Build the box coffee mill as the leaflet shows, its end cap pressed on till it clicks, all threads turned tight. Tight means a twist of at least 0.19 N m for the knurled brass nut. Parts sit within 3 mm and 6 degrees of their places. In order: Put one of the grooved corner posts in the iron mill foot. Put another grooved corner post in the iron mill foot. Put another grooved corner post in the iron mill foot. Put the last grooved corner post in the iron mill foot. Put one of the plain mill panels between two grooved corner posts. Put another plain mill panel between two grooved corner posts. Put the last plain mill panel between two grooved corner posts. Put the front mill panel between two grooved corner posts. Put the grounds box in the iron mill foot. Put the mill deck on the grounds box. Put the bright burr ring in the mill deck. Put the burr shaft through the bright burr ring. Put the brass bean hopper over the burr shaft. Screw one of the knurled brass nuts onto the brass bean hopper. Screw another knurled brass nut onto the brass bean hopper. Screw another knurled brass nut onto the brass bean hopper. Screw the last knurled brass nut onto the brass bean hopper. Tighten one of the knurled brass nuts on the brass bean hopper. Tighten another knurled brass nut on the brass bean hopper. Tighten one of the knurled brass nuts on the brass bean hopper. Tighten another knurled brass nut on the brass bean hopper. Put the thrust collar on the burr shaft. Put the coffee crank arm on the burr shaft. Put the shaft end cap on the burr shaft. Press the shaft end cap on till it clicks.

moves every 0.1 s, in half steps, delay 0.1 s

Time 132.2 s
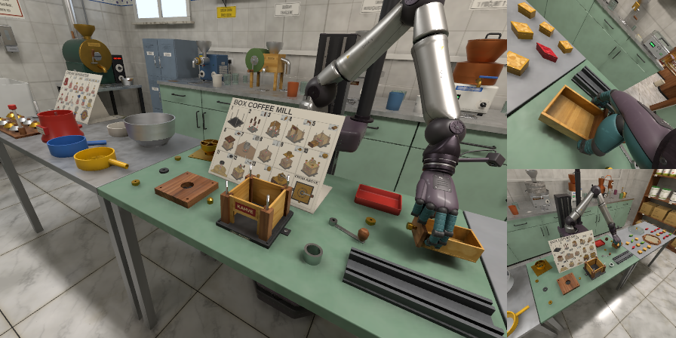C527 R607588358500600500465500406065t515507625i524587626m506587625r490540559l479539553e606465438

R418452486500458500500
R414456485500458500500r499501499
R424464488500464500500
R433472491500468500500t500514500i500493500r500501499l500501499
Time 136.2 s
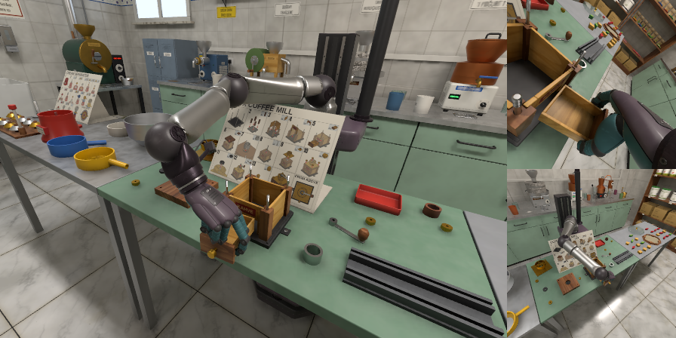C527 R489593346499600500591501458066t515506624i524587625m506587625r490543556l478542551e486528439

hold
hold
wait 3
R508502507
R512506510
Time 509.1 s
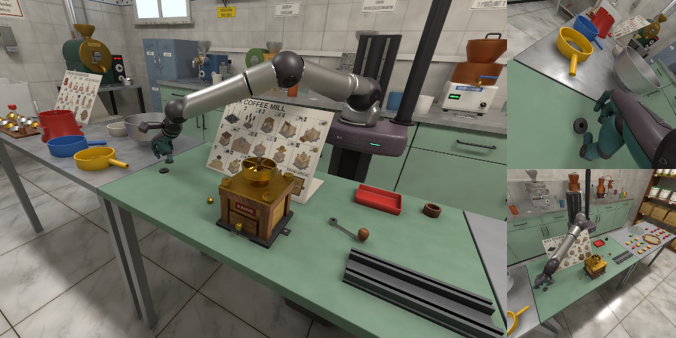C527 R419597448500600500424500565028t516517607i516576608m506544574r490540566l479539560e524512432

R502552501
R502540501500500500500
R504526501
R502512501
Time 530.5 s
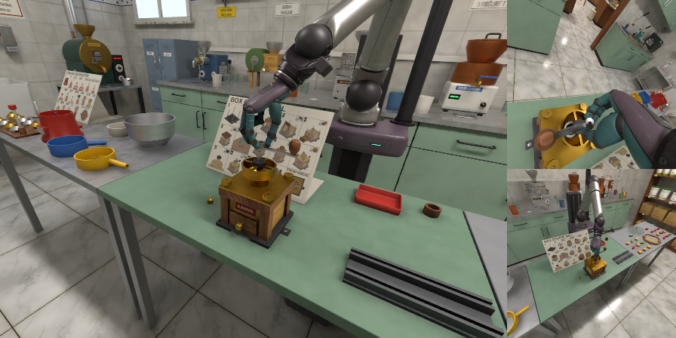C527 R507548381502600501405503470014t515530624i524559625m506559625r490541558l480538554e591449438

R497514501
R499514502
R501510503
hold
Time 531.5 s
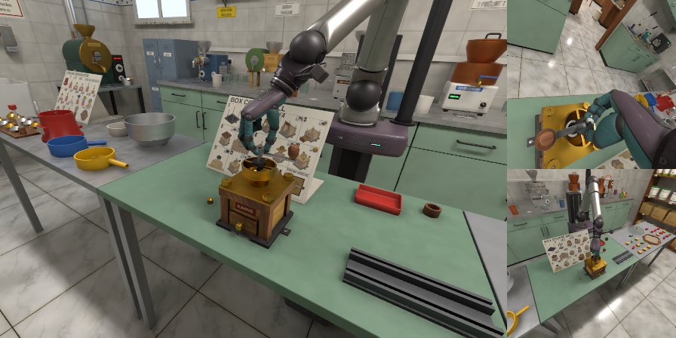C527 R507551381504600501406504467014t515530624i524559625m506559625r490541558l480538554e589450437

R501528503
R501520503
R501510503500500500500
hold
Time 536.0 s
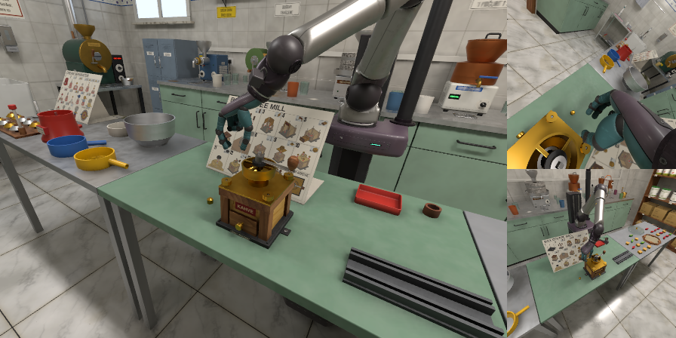C527 R489556394502600498411503545030t515525624i524569625m506569625r490540566l478539560e586466413

R450562520502578501500
R454564519502578501500
R457566516502578501500
R462568515502578501500
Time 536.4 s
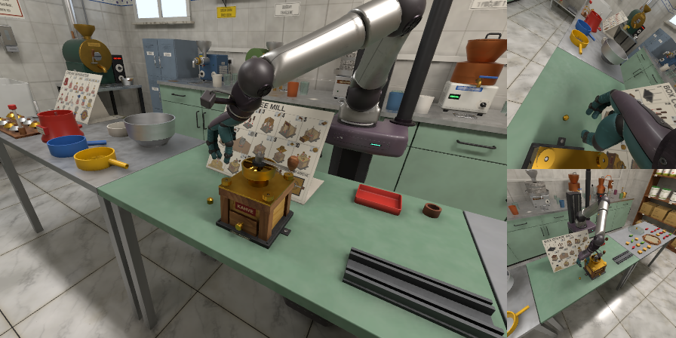C527 R480567397501600498441502581030t515525624i524569625m506570625r490540566l478539560e574483402

R464570514502578501500
R469570513502578501500
R475570511500576500500
R482570509500572500500
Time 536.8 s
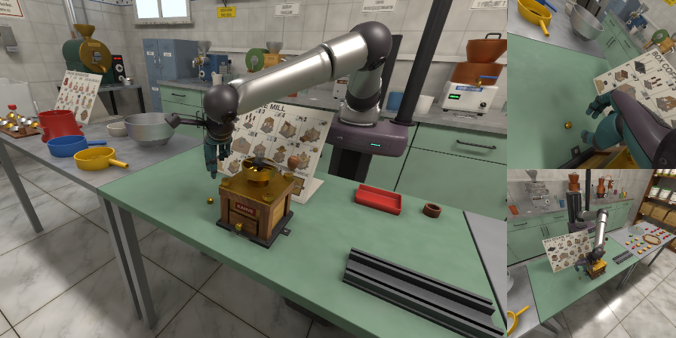C527 R474579399500600500485500599030t515524624i524569625m506570625r490540566l478539560e558502400

R491564508500554500500
R496554505501534498500
R499532502498516499500
R499514502
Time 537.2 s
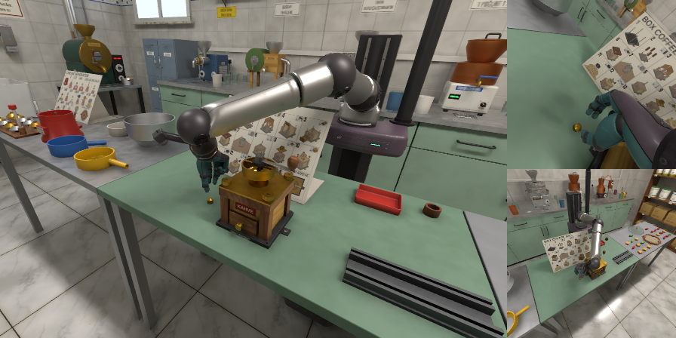C527 R472590400500600500516500599030t515524624i524569625m506570625r490540566l478539560e548513403

R502502501500502500500
hold
R501498503500500500500
hold
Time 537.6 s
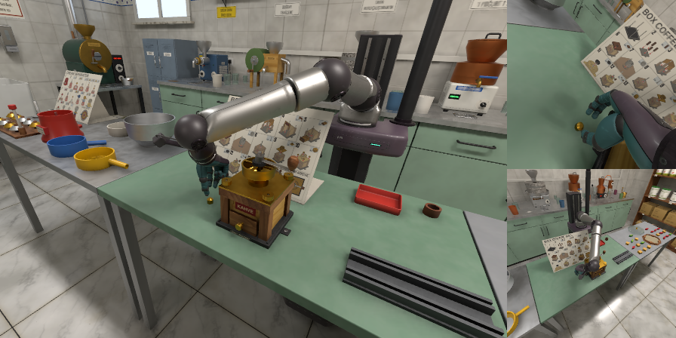C527 R472592400500600500518499598030t515524624i524569625m506570625r490540566l478539560e548514403

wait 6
R502498501
hold
hold
R502516501
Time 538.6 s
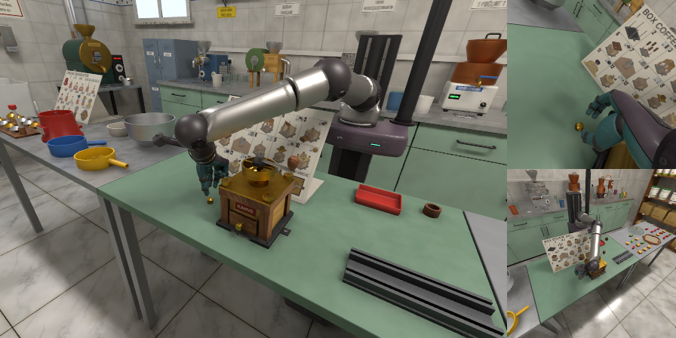C527 R472591400500600500518500598030t515524624i524569625m506570625r490540566l478539560e548513403

R502536501
R502548501
R502546501
R501536503
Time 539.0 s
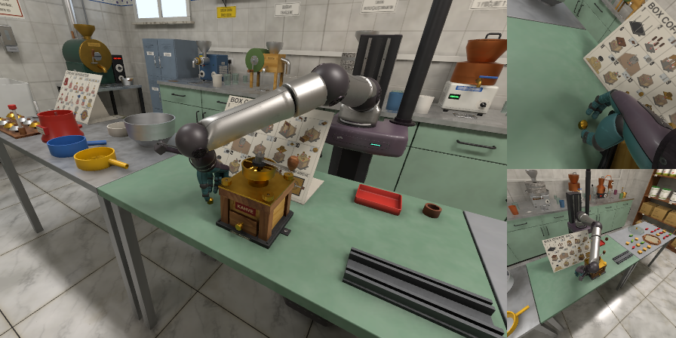C527 R472598400500600500518500598030t515524624i524569625m506570625r490540566l478539560e547517403

R501526503
hold
hold
hold
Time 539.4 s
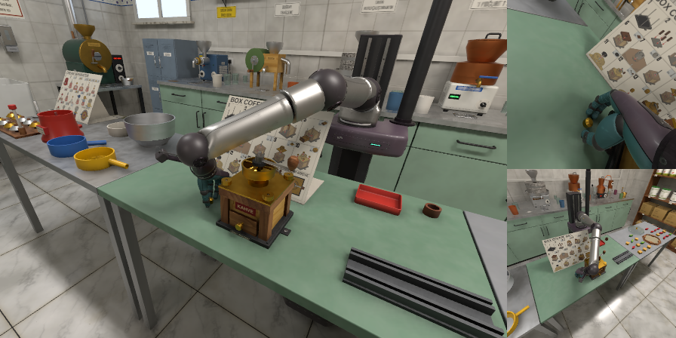C527 R472602400500600500518500598030t515525624i524569625m506570625r490540566l478539560e546519403

R501500503t500505500i500495500m500496500
hold
Ri500495500m500496500
Rt500504500i500495500m500496500
Rt500504500i500495500m500496500
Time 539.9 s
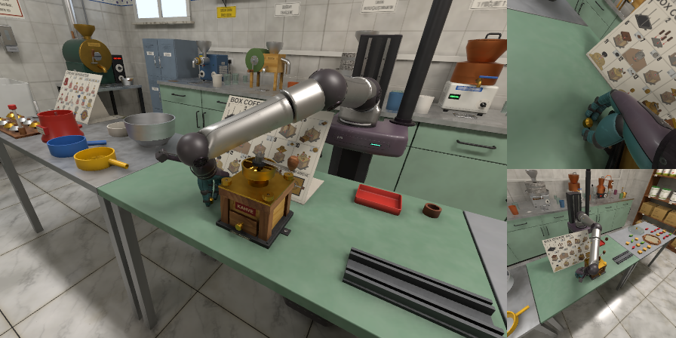C527 R472602400500600500518500598021t515529624i524564625m506565625r490540566l478539560e546519403

Rt500504500i500495500m500496500
Rt500505500i500495500m500495500
Rt500505500i500494500m500496500
Rt500500499i500500499m500495500
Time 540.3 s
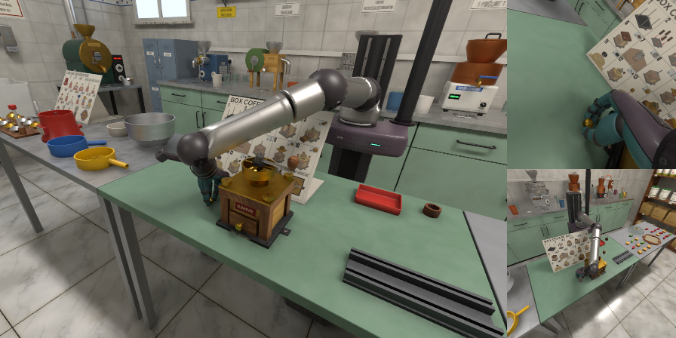C527 R472602400500600500518500598014t515531625i524559626m506560625r490540566l478539560e546519403

Rt500500499m500495500
Rt500506499i499496499m500499500
Rt501511498i499493499m500499499r500500498l501501498
Rt501515497i499492499m500498498r500500497
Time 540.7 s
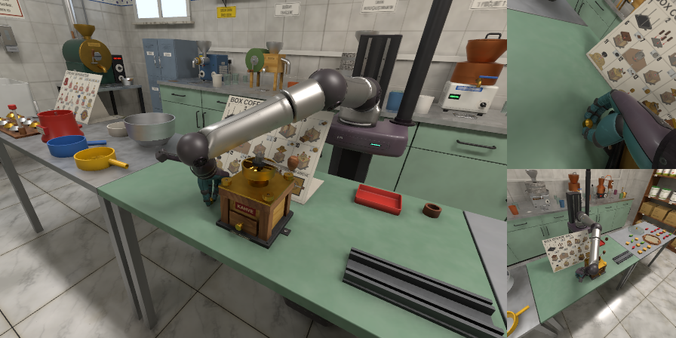C527 R472602400500600500518500598012t515531625i524558626m506558626r490540566l478539559e546519403

Rm500496497l501501497
Rr500500497l501500497
Rt502512497r500500497
Rl500500498
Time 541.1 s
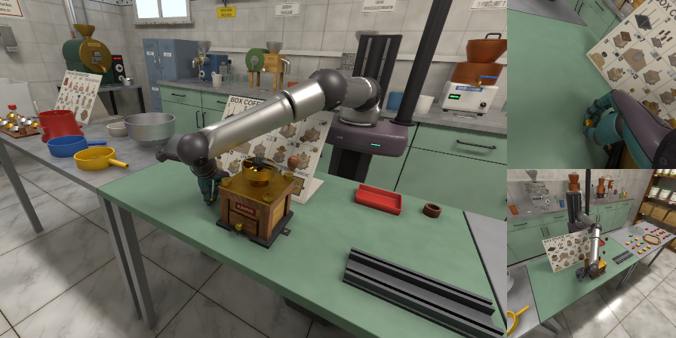C527 R472602400500600500518500598010t515533625i524557626m506558625r490540562l479540556e546519403

Rr500500497l500500498
Ri498493497l501499499
Rt501509498i499496499
hold
hold
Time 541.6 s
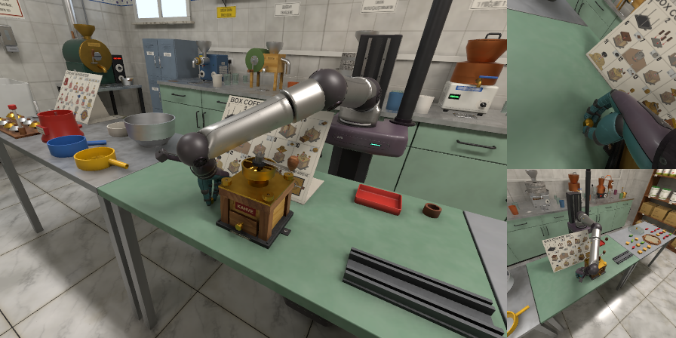C527 R472602400500600500518500598011t514533625i524558626m506558625r490540560l479539554e546519403

Ri499495498l501499501
hold
hold
hold
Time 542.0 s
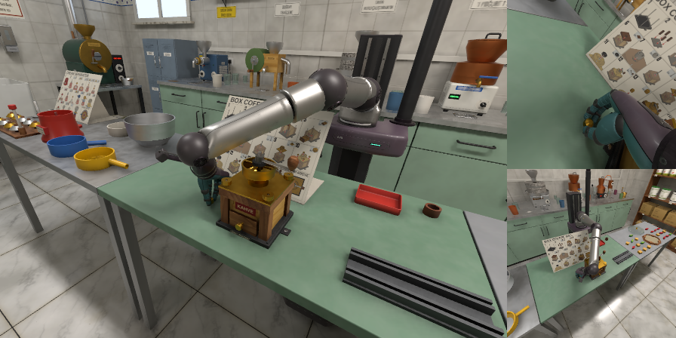C527 R472602400500600500518500598011t514533625i524558626m506558625r490540560l480538555e546519403

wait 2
R502484501
R502466501500498500500
R502448501500490500500
R506438502500478500500
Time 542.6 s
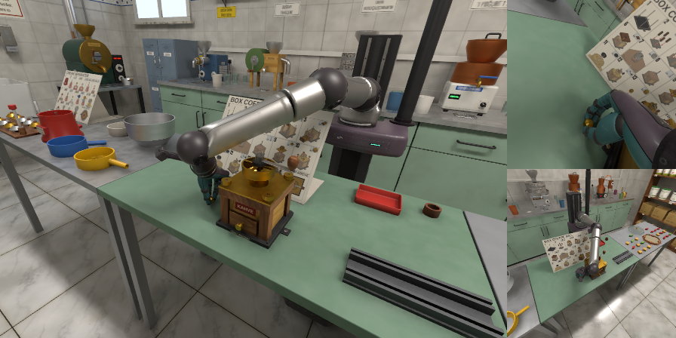C527 R472598400500600500517500598011t514533625i524558626m506558625r490540560l480538555e548516403

R515422499501462503500
R525404493501446503500
R536388486501434504500
R545380483499426504500
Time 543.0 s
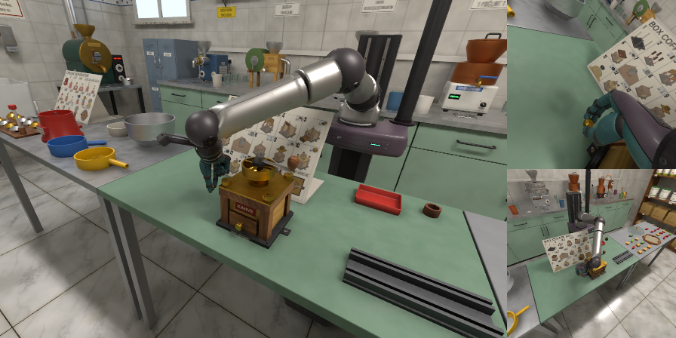C527 R474585399499600500493500600011t514533625i524558626m506558625r490540560l480538555e561500399

R554378475499424504500
R560380469501422504500
R567386462501422504500
R572392458499422504500
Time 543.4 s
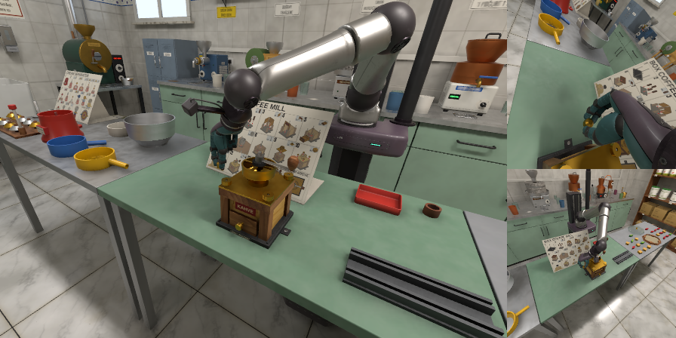C527 R483564394497600498449500586011t514533625i524558626m506558625r490540560l480538555e582478403

R577398457499422504500
R581404457497424503500
R587418457497426501500
R586440460497434501500
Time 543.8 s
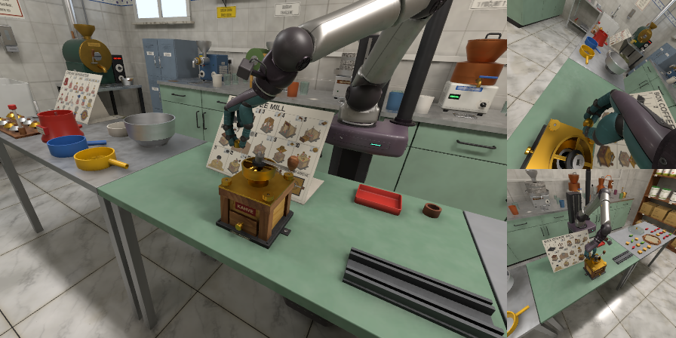C527 R497546386496600495415499553011t514533625i524558626m506558625r490540560l480538555e598460418

R565482473497450501500
R538518487497468501500
R514528496
hold
